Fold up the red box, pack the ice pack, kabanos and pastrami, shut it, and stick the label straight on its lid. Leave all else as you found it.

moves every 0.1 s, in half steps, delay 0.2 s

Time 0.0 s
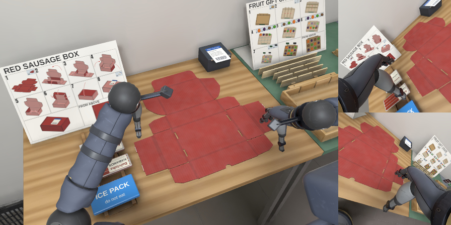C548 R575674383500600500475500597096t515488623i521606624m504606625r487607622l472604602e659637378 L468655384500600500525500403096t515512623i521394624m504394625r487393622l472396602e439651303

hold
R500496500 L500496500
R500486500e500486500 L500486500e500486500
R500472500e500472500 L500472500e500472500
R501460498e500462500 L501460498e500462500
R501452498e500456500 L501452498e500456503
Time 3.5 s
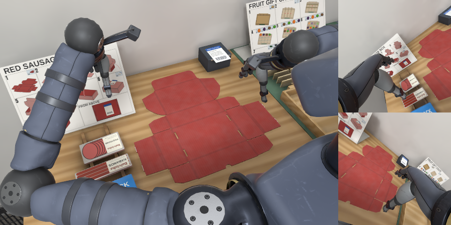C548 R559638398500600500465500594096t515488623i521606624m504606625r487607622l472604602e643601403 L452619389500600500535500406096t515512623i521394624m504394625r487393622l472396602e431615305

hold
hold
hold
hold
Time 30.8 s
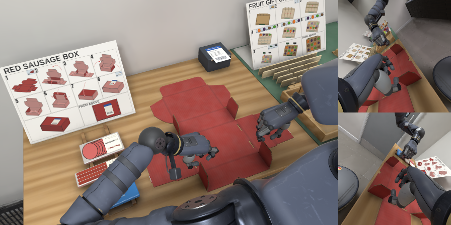C548 R574683385480598493408478466012t517528607i517566608m507543574r490540566l479539560e679629378 L516683363520598508409522466012t517473606i517434608m507457574r490459566l478461560e438650291

R556514575 L408516517
R552524576 L410524524
R548532578 L412530528
R545536579 L414536529e501502511
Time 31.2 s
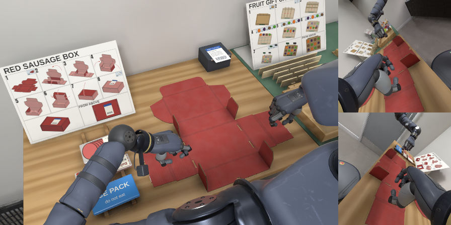C548 R588684400480598492408479466012t517528607i517566608m507543574r490540566l479539560e683625374 L496684366520598508408521466012t517473606i517434608m507457574r490459566l478461560e435643284

R538540571 L423542526
R533546559 L437546522
R520554536 L460554515
R509556517 L482556506
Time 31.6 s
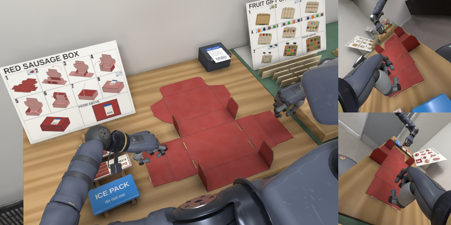C548 R597693417480598492408478466012t517528607i517566608m507543574r490540566l479539560e680629377 L478693372520598507409522466012t517473606i517434608m507457574r490459566l478461560e435644286

R503538505 L494538501
R502516501 L497516500
R500504500
R500502500 L500502500
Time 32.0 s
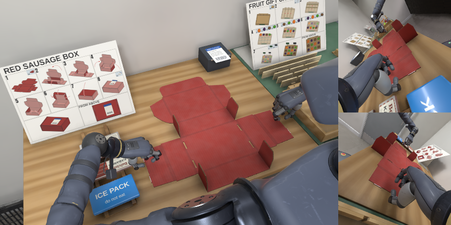C548 R599702420480598492408479466012t517528607i517566608m507543574r490540566l479539560e676634379 L474702374520598507408521466012t517473606i517434608m507457574r490459566l478461560e437648288

hold
hold
R498522499 L503522500
R494540498 L506540502
R488530496 L510530503
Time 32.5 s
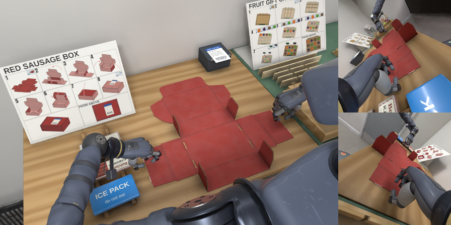C548 R599703421480598492408479466012t517528607i517566608m507543574r490540566l479539560e676634379 L474703374520598508408521466012t517473606i517434608m507457574r490459566l478461560e437649288

R488508496 L512510504
R491502495 L509502502
R495502496 L506500502t501499500
R497496498 L506496502
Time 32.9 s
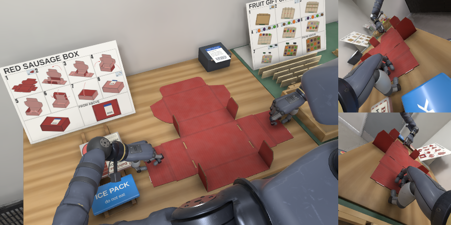C548 R598708420481598493408479466013t517527607i517566608m507543574r490540566l479539560e674637380 L476708375519598508408521466013t517473607i517434608m507457574r490459566l478461560e439651289

R497488498t501502499 L506488502
R494478498 L506478502t500497499
R491470495t501503498 L509468502500500500500
R485464493503500492500e505476504 L515464504498500506500t500496498
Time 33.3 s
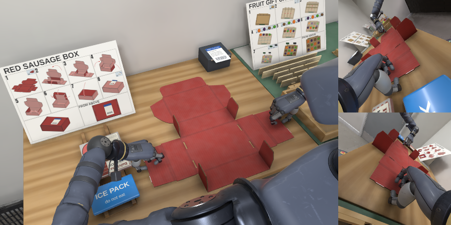C548 R598707420481598492408479466014t517526608i517566608m507543574r490540566l479539560e675636379 L476707375519598507408521466014t518474608i517434608m507457574r490459566l478461560e439651289

R479462491506500487500t500504498 L521462506494500513500
R471460488508498481500t500505497 L530460511492502519500t500495497
R462462483509498476500 L537462514490502523500t500494497
R454468481509500476500t499506498 L546466516489500524500
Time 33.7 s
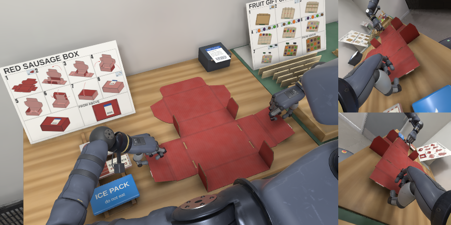C548 R595699419488599496407487466014t518525607i517566608m507543574r490540566l479539560e676632380 L478699376512599505407513465014t518475607i517434608m507457574r490459566l478461560e437648290

R455476483507500478500 L546476516491500521500t499494498
R487496494500500497500t499505499 L513496506499500502500t500494498
R525514510492500519500t500499501 L473514492508500481500t500500501
R540524511489500530500 L462524483512500471500t500503502e493498451
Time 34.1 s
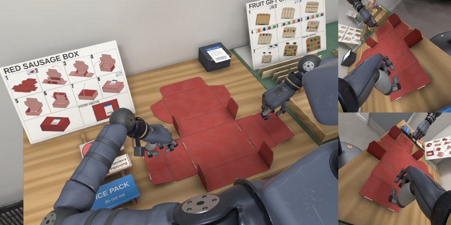C548 R587693416504600501407504465009t517531605i517566608m507543574r490540566l479539560e672629385 L486693378497600498406496466009t517469605i517434608m507457574r490459566l478461560e438647299

R535526510489500530500t500497501 L467526484512500471500
R534524514489500527500t500498501 L464522487511500473500
R533522516490500525500 L466522488510500475500
R521536509493500522500 L478538493507500478500t500501500
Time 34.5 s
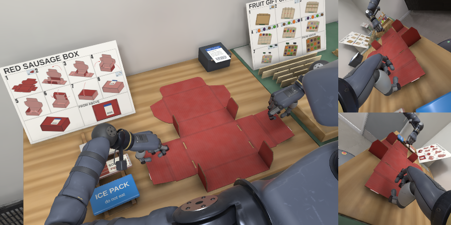C548 R595698418483598493408482466011t517529606i517566608m507543574r490540566l479539560e676632380 L479698375517598506408518466011t517471606i517434608m507457574r490459566l478461560e437647291

R506550502494500518500e485526506 L494552498506500482500
R490536497496500512500e486522504 L510536503504500488500
R479512494e492512504 L521512509
R475498493e493502505 L523498513
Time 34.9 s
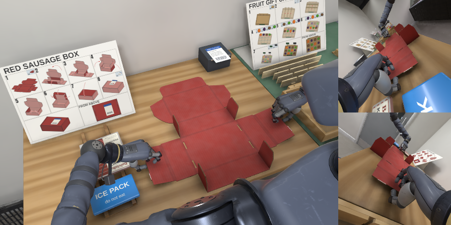C548 R597706420468594488412466467012t517528607i517566608m507543574r490540566l479539560e675637379 L476706375532594512412534467012t517472606i517434608m507457574r490459566l478461560e439652288

R475492496500500497500 L522492515500500503500
R478480498502500494500 L517478514498500506500
R481464498503500492500 L515464510497500508500
R478442493503500492500 L523442510498500506500
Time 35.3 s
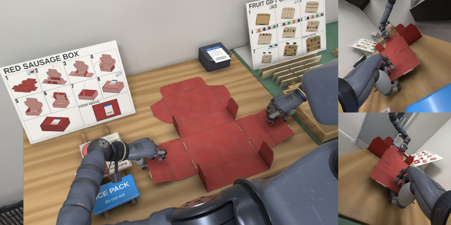C548 R592705419468594488412466467012t517528607i517566608m507543574r490540566l479539560e673638380 L481705378532594512412534467012t517472606i517434608m507457574r490459566l478461560e440654290

R467426487502500494500 L534426512498500506500
R455426483502500494500 L544426515498500506500
R448434479503500492500 L554436519497500508500
R440446476503500492500t500501499e483482522 L560446524497500508500t500499500
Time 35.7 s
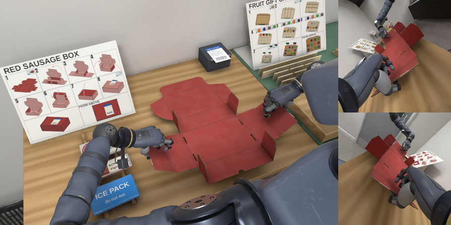C548 R585690416474596490410472466012t517527607i517566608m507543574r490540566l479539560e674632381 L488690380526596510410528467012t517473606i517434608m507457574r490459566l478461560e438649294

R436456475502500494500e476484527 L564454525497500508500e503490548
R431464474502500494500 L569464526498500506500
R433472475501500496500 L564474525499500504500
R460486483 L542486515t501498499
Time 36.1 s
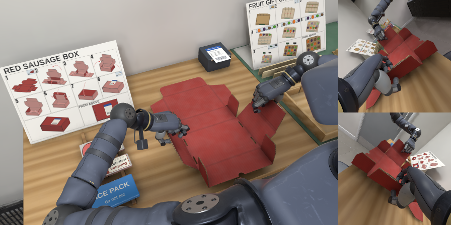C548 R573681412479597492409477466013t517527607i517566608m507543574r490540566l479539560e671629385 L500681385521598507408522466013t517473607i517434608m507457574r490459566l478461560e439648301

R492496497 L508496503t501497499l501501500
R537504514 L464504484
R573508527t500503498 L427508470t500496499
R577500528 L422500469
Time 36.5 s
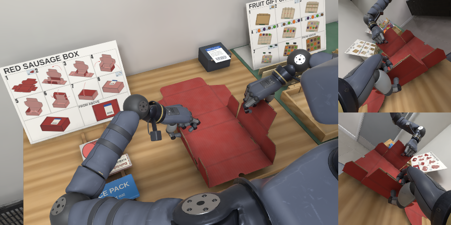C548 R567678410480598492409479465013t517527607i517566608m507543574r490540566l479539560e667629389 L505678387519598507408521467013t518474607i517434608m507457574r490459566l479461560e441648309

R565488524 L436488475t500498499
R557484522e525480481 L443484478t500500499
R549484516t500499501 L455484483499500502500t500501500
R519478479 L507478498499504504500t500502501
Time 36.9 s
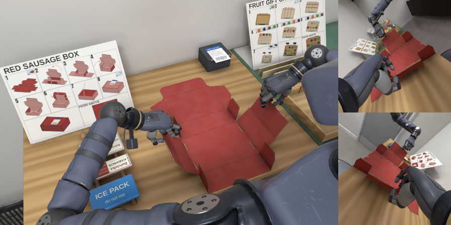C548 R583677416480598493409478466010t517529605i517566608m507543574r490540566l479539560e674628383 L490677381520598508408521466009t518470606i517434608m507457574r490460566l479461560e437645298

R486476440 L562470515497510508500
R473478428501500498500 L588474524495512509500e516504574
R473484431 L590484525497512510500e521502577
R478498434500500497500 L588502524498512509500
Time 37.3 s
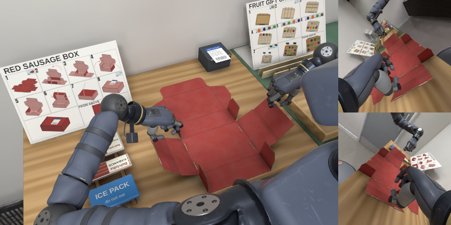C548 R585673408480598493408479466011t517528606i517566608m507543574r490540566l479539560e679624379 L495672382516598505406517470011t518472607i517434608m507457574r490460566l479461560e436643301

R481512437501500496500 L585518524498510509500
R486522440502500494500 L584530526498510509500
R488524444502500494500 L586538527499510507500
R488526444502500494500 L586540527499512507500
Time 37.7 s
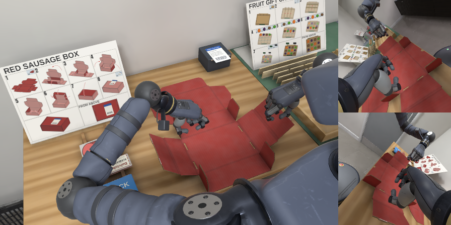C548 R580673394483598494408482466011t517528606i517566608m507543574r490540566l479539560e681623377 L514674387509600502403510478011t518472607i517434608m507457574r490460566l479461560e443645317

R488526444502500494500 L583540524498512509500
R488526447501500496500 L577542522499510507500
R490526454501500496500 L568546520501508506500
R492522468 L549556513501506506500
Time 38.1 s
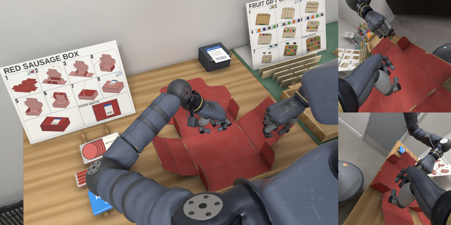C548 R577680381488599495407487465011t517528606i517566608m507543574r490540566l479539560e680625377 L534684393503600500401503488011t518472607i517434608m507457574r490460566l479461560e458651335

R495522481501500498500 L526564505
R499520492 L510566503e512522494
R498518499e498500503 L502562501
R499512502 L500540500
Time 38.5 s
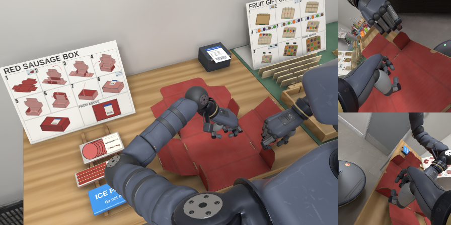C548 R576684376490599496407489465011t517528606i517566608m507543574r490540566l479539560e680627377 L541696395500600499400500490011t518472607i517434608m507457574r490460566l479461560e464655338

L498520499
hold
R501500498 L500500500
hold
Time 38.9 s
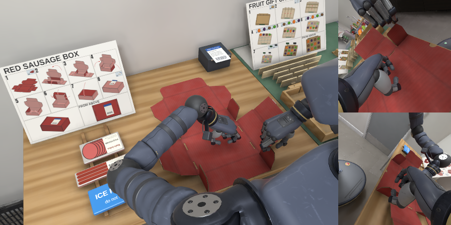C548 R576686376490599496407489465011t517528606i517566608m507543574r490540566l479539560e679627378 L541704395500600500400500490011t518472607i517434608m507457574r490460566l479461560e465658337

hold
R501514498 L501512496
R502528494 L502524494
R502532494 L503530492
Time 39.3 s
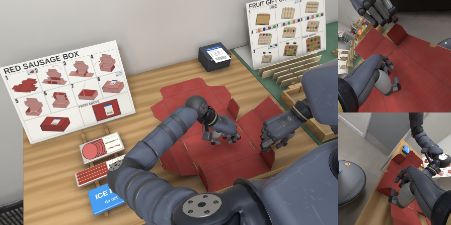C548 R576687376490599496407489465011t517528606i517566608m507543574r490540566l479539560e679627378 L541704395500600500400500490011t518472607i517434608m507457574r490460566l479461560e465658337

R502530494 L503526492
R502520497 L501516496
hold
L500512497
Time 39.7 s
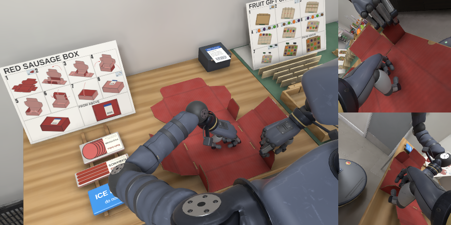C548 R577694375490599496407489465011t517528606i517566608m507543574r490540566l479539560e679629378 L542709394500600500400500490011t518472606i518434607m507457574r490460566l479461560e466660335

Rt500504500i500495499
Rt500505500
Ri501495500
Ri500495500 Lt500501501
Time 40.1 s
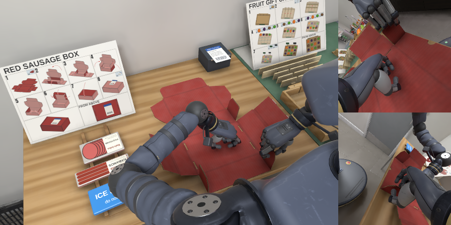C548 R577694375490599496407489465008t517530606i518564608m507543574r490540566l479539560e679629377 L542709394500600500400500490011t518472606i518434607m507457574r490460566l479461560e466660335

Ri500495500 Lt499501501
Rt500501500i500495500 Li499499502
Rt500502500i500495500
Rt500503500i500495500
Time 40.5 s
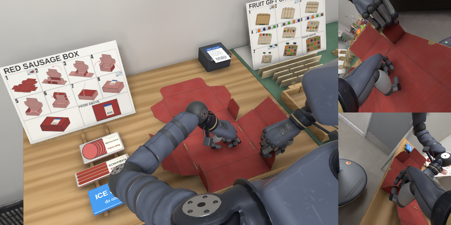C548 R577694375490599496407489465002t517534606i518558608m507543574r490540566l479539560e679629377 L542709394500600500400500490011t518472606i518434607m507457574r490460566l479461560e466660335

Rt501504500i501495499
Rt500504500
R498498503t500500499 Li499498502
R494490513t501507495i501493495m500500498r500501498l500500498 Li499498503
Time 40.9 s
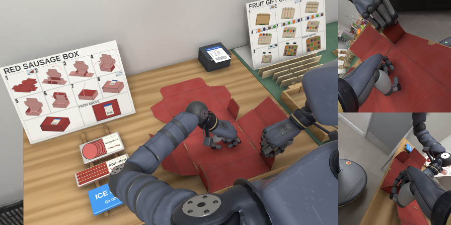C548 R577694375490599496407489465000t518537607i519552608m507543574r490540566l479539560e679629377 L542709394500600500400501490011t517472606i518435607m507457574r490460566l479461560e466660335

R490484525t502514491i503487490m500500497r500500497l500500497
R486482534496500499500t503517489i504485488m500500497r500500497
R483484545492500497500m500500497r500500497l501500497 Lt499500501
R481488554491500495500t502518489i504483488m500500497r500500497 Li499497503
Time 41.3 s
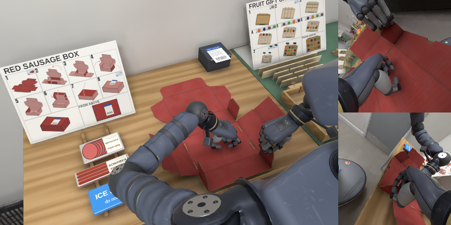C548 R575692378490599496407489465000t518537606i519551607m507543572r490540564l479539558e678629378 L542709394501600501400501490011t517472606i518435607m507457574r490460566l479461560e466660335

R480496555488500496500m500500497r500500497l501501498
R480504555488500496500m500500497r500500497l500500498
R480512551488500496500 Li499496503
R483520548488502496500m500500497r500501497l500500498e465510526
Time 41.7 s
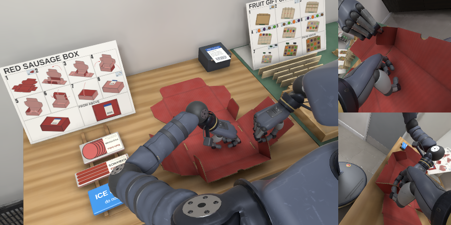C548 R572689388493599487407489466000t519537606i519551608m507543568r490540560l479540555e672631384 L542708394501600501400501490011t517472607i517435608m507457574r490460566l479461560e466660335

R484526543488502496500
R486530540489500494500
R487532536491500495500t500514492i503487491m500501499l500501499 Lt500501501
R491522524t500505497i501495497m500501500l500501500 Li499496503
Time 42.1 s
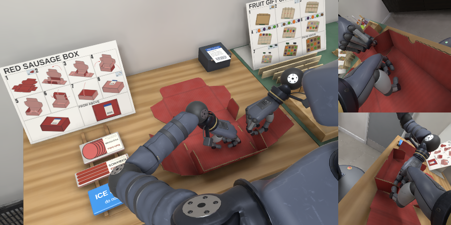C548 R568693398497597477406489467000t519537606i519551608m507543565r490541557l479540552e662634391 L542708394501600501400501490011t517472607i517435608m507457574r490460566l479461560e466661335

R497502513t500499500i500501500m500500501r500500501l500500501
R501462506504500501500t500497500i500502500l500499501 Li499495503
R500430503509500502500t500496500i500504500
R494434518510500503500t500495500i499507500m500500501
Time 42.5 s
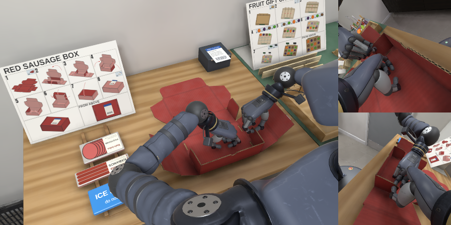C548 R567692401497597477406489467000t519536606i519552608m507544565r490541558l478540553e661634392 L542708394501600500400501490011t517472607i517435608m507457574r490460566l479461560e466661335

R485456542509500505500t499491501i498513500m500500505r500499503l500500503
R475478567509500505500t498494501m499500506r500498503e467490522 Lt501501501i499495503
R468492582510500503500t498497500m499500506r500500505e456494527
R465498587510500503500t499500500m500500504l501500502e449500526 Lt501501500
